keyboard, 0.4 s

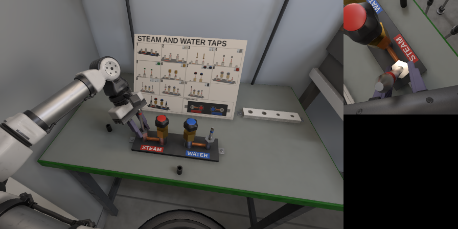R -100 450 361, 37 90 -23, -52 0 -85, 28. Base. Head 8 46. Camera 514, 0 72 70, 100 0 0

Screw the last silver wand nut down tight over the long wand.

> d2 w1 e27 x10
